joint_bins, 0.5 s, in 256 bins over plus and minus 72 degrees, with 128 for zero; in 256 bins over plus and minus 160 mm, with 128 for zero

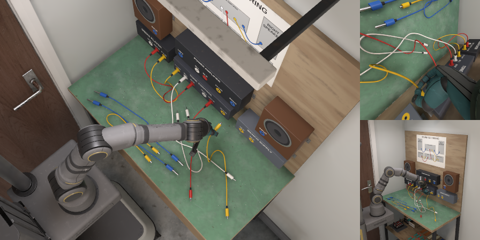R joints 16 24 -10 94 -143 -40 33, 561 -180 139, 54 -51 -68, 19 85 -49, 0, tips 14 30 91, 16 42 92, 6 38 52. Torso joints 539. Base. Camera 86 -510 1593, 26 28 -92, 73 -68 0

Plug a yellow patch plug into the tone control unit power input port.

123 134 129 123 125 128 126 0 128 128 128 128 128 128 128 128 128 128 128 128 128
